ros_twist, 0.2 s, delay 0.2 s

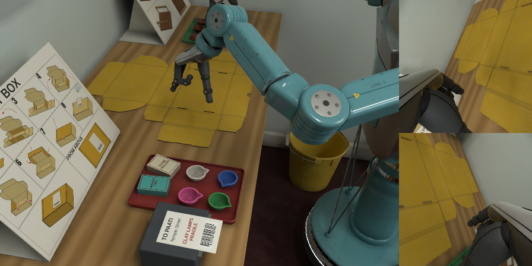R 650 -237 150, -1 -23 -97, 91 41 -11, 72, tips 15 -12 123, 15 105 124, 6 44 75. L 647 246 151, -1 23 -97, -91 40 10, 71, tips 15 12 123, 15 -104 124, 6 -44 74. Base. Camera 443 1048 700, 17 -75 -64, -98 -22 0

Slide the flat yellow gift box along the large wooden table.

right_twist: {linear: {x: 0.051, y: -0.002, z: -0.066}, angular: {x: 0.00, y: 0.00, z: 0.00}}
right_gripper: {position: 0.052}
right_thumb: {thumb_x: 0.000, thumb_y: 0.025, thumb_z: -0.005}
right_index: {index_x: 0.000, index_y: -0.026, index_z: -0.004}
right_middle: {middle_x: 0.000, middle_y: 0.000, middle_z: 0.000}
left_twist: {linear: {x: 0.051, y: 0.001, z: -0.066}, angular: {x: 0.00, y: 0.00, z: 0.00}}
left_gripper: {position: 0.052}
left_thumb: {thumb_x: 0.000, thumb_y: -0.036, thumb_z: 0.002}
left_index: {index_x: 0.000, index_y: 0.030, index_z: 0.002}
left_middle: {middle_x: 0.000, middle_y: 0.000, middle_z: 0.000}
cmd_vel: {linear: {x: 0.000, y: 0.000}, angular: {z: 0.00}}
